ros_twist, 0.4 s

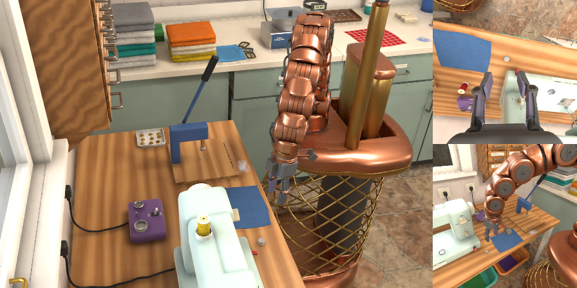R 328 464 182, 10 3 -99, -22 98 0, 47. Camera 711 1426 1098, -17 -79 -59, -98 20 0

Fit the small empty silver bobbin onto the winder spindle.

twist: {linear: {x: 0.079, y: 0.035, z: -0.195}, angular: {x: 0.04, y: -0.16, z: 0.30}}
gripper: {position: 0.038}
